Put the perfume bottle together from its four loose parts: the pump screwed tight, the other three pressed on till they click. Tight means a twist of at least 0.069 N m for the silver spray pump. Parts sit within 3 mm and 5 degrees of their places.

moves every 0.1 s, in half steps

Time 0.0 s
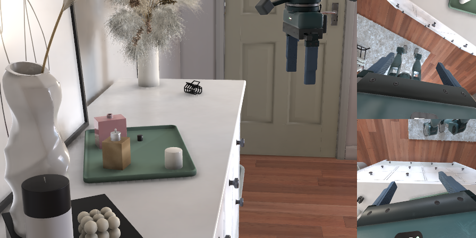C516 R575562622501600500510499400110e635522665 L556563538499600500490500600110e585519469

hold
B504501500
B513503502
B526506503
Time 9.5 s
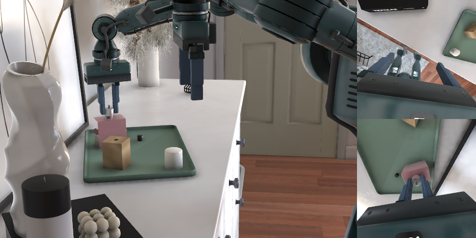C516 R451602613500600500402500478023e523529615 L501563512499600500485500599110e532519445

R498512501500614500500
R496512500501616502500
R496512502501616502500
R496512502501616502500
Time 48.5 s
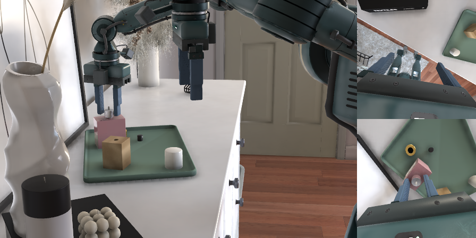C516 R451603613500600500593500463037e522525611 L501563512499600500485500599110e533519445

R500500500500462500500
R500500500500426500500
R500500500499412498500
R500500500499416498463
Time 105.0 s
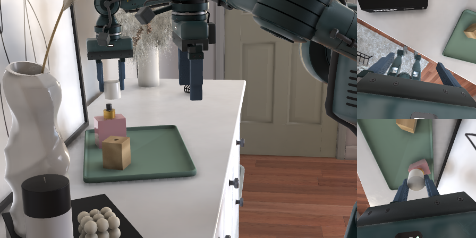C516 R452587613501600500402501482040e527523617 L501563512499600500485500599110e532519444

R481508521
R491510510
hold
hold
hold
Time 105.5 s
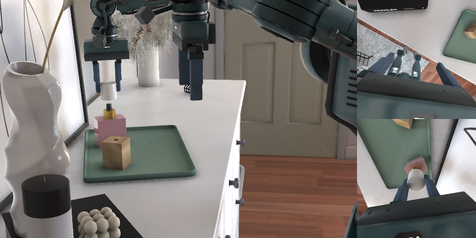C516 R451588615500600500402500482040e525525616 L501563512499600500485500599110e532519444

hold
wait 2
R499512498
R499524498
R499532498
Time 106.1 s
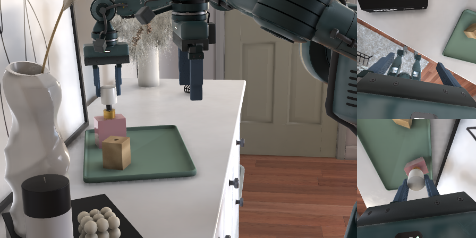C516 R451592615500600500402501482040e525526616 L501563512499600500485500599110e532519445

R500532500
R500528500
R500522500
hold
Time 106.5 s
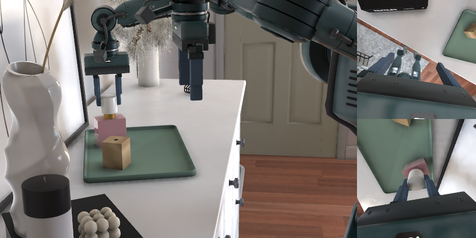C516 R451597615500600500402500482040e524528616 L501563512499600500485500599110e532519445

R500502500
R500500500
hold
R500502500
R500510500
R500518500
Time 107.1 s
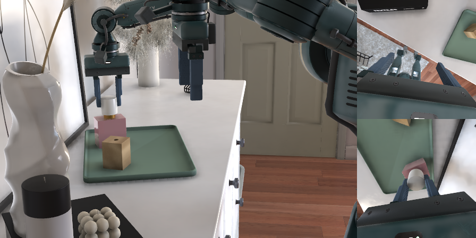C516 R451598615500600500402500482040e524528616 L501563512499600500485500599110e532519445

R500524500
R500526500
R500530500e498518505
R500538500
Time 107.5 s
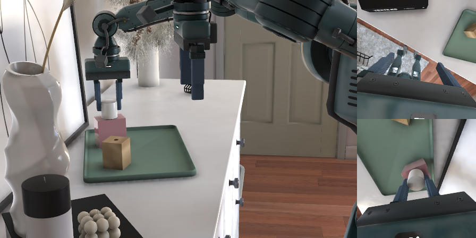C516 R451600615499600500402499482040e524530617 L502563512499600500485500599110e532519445

R500540500
hold
hold
R500540500
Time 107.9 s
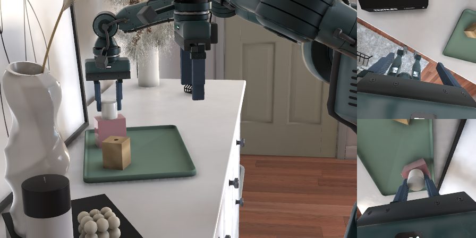C516 R451601615499600500402499482040e524530617 L502563512499600500485500599110e532519445

R500544500
R500548500
hold
R500550500
R500552500
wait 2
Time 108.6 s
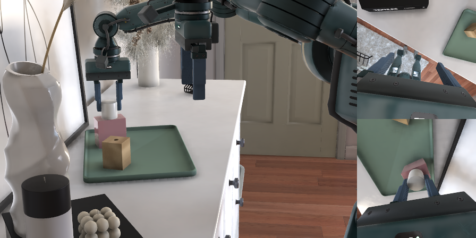C516 R451601615499600500402499483040e523531617 L502563512499600500485500599110e532519445

R496510502
R500510500
R499502498
R502496499
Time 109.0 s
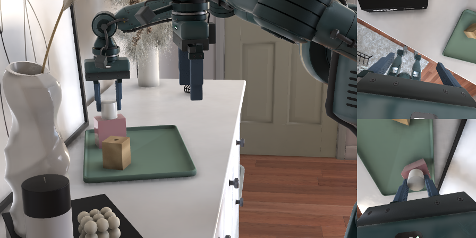C516 R451601615500600500402500482040e524530617 L501563512499600500485500599110e532519445

R500494500
hold
hold
hold
R499498498
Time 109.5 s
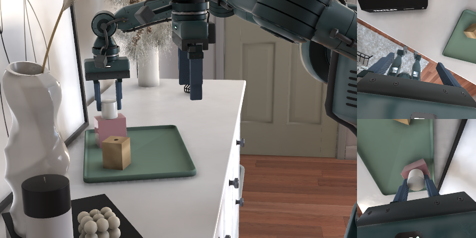C516 R451601615501600500402501482040e524530617 L501563512499600500485500599110e532519445

R499502498500500500513
hold
hold
hold
hold
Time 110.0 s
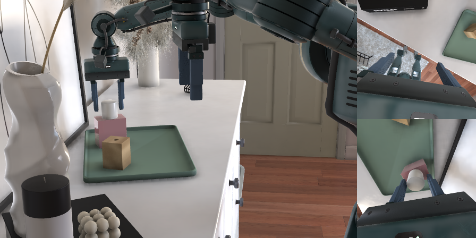C516 R450601615500600500402500482053e524530616 L501563512499600500485500599110e532519445

hold
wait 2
R500488500500500500540
R500470500500500500540
R502446499500500500540
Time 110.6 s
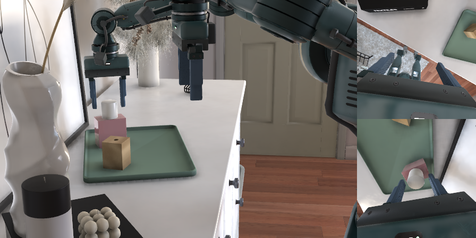C516 R450598615500600500402500482066e524529616 L501563512499600500485500599110e532519445

R506432498500500500540
R519434494500500500535
R538448488
R556464483
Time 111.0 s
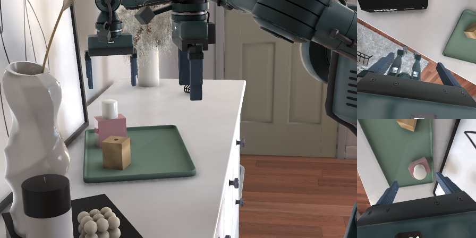C516 R455584613500600500402500482102e529521619 L501563512499600500485500599110e532519445

R566478481
R556488483
R536492487e531498526
R517498493e515504515
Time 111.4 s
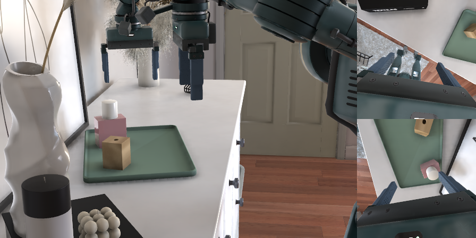C516 R467580609500600500402500482110e539518626 L501563512499600500485500599110e532519445

Re503502503
R500500500500500500500
hold
hold
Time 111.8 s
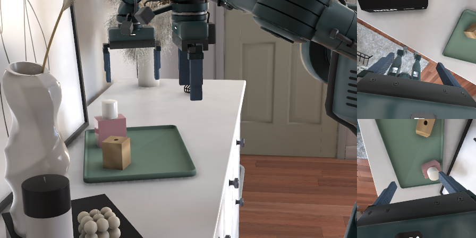C516 R467580609500600500402500482110e540518626 L501563512499600500485500599110e532519444

hold
hold
hold
hold
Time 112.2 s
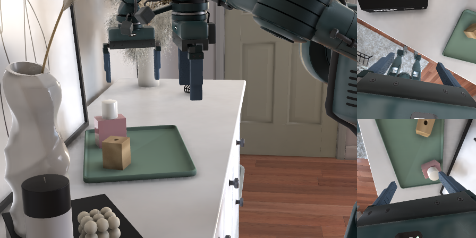C516 R467580609500600500402500482110e540518626 L501563512499600500485500599110e532519444

hold
hold
hold
hold
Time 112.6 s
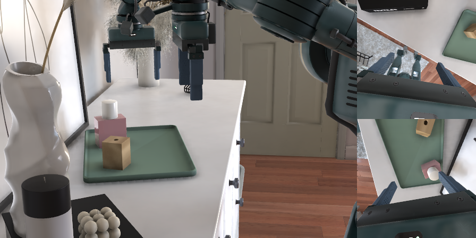C516 R467580609500600500402500482110e540518626 L501563512499600500485500599110e532519445

done
